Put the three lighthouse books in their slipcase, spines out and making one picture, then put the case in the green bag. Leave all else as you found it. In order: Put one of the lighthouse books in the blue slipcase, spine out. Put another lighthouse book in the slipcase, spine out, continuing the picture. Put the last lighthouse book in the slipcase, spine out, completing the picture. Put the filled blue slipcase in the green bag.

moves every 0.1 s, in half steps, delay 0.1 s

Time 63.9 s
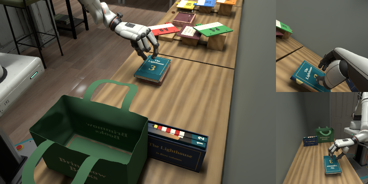C540 R510633480543588481580453463030t521541677i534592678m509592678r486557593l470555584e409510452

R409524539486502472500
R430524529489500481500
R454522517492500491500
R477514507
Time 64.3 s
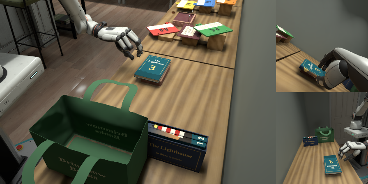C540 R494637487558577474570436468030t521541677i534592678m509592678r486557593l470555584e403518466

hold
hold
hold
hold
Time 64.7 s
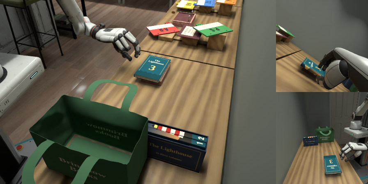C540 R492638488558577473570436469030t521541677i534592678m509592678r486557593l470555584e402520468

hold
R499504498499500493500
R499510498497500487500
R499522498491500481500
R499528498488500474500
